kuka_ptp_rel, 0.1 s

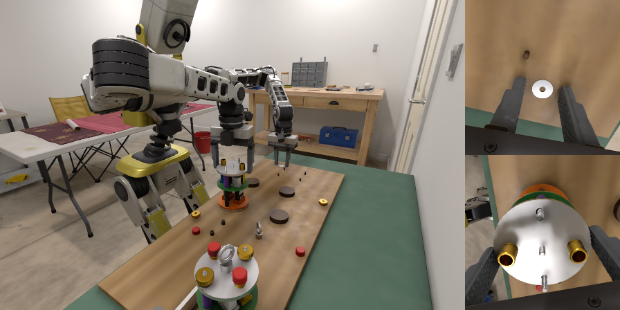R joints 105 25 -106 117 -82 76 -13, 345 -49 140, 0 0 -100, 98 20 0, 95. L joints 97 67 -123 118 -100 66 -34, 359 294 27, 0 0 -100, -100 -6 0, 36. Torso joints 376. Base. Camera 704 -578 424, -52 77 -36, 83 55 -2

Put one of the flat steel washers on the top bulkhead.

R: GRIP(84.8)
L: PTP_REL {A1 -0.08, A2 -0.10, A3 -0.07, A4 -0.14, A5 -0.02, A6 -0.14, A7 -0.02}
